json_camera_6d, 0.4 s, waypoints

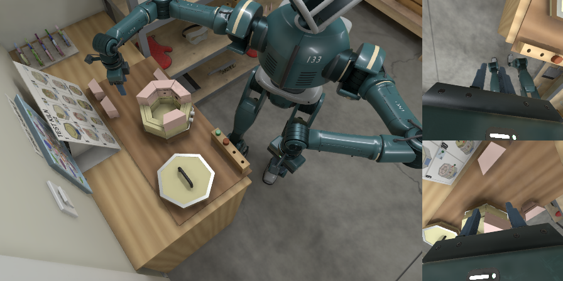R -341 -213 1079, 0 46 89, -11 -88 45, 56. L 231 87 949, -2 46 89, -64 -69 34, 27. Base. Camera 1872, 2 -46 -89
{"right": {"position": [-0.341, -0.213, 1.079], "rotation": [-0.993, 0.100, -0.056, -0.114, -0.884, 0.452], "gripper": 0.056}, "left": {"position": [0.231, 0.087, 0.949], "rotation": [-0.766, 0.562, -0.311, -0.642, -0.685, 0.343], "gripper": 0.027}, "base": [0.000, 0.000, 0.000]}

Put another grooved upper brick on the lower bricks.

{"right": {"position": [-0.412, -0.186, 1.131], "rotation": [-0.856, -0.462, 0.232, 0.517, -0.758, 0.398], "gripper": 0.056}, "left": {"position": [0.232, 0.087, 0.948], "rotation": [-0.770, 0.559, -0.309, -0.638, -0.689, 0.344], "gripper": 0.027}, "base": [-0.001, 0.000, 0.000]}
